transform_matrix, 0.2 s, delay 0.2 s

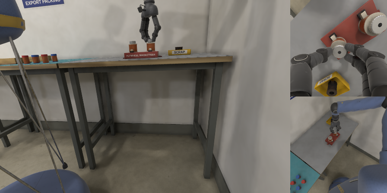R 753 -191 910, 0 0 -100, 18 98 0, 28, tips 0 -26 176, 15 24 178, -15 25 178. Base. Camera 12 -720 845, 74 60 -31, 61 -79 -5
matrix: -0.983 0.185 0.003 0.753 0.185 0.983 0.000 -0.191 -0.003 0.001 -1.000 0.910; gripper: 0.028; thumb: 0.000 -0.026 0.176; index: 0.015 0.024 0.178; middle: -0.015 0.025 0.178
base: 0.000 0.000 0.000

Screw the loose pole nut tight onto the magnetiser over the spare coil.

matrix: -0.562 0.827 0.002 0.751 0.827 0.562 0.000 -0.191 -0.001 0.002 -1.000 0.910; gripper: 0.013; thumb: 0.000 -0.015 0.173; index: 0.015 0.015 0.175; middle: -0.015 0.017 0.176
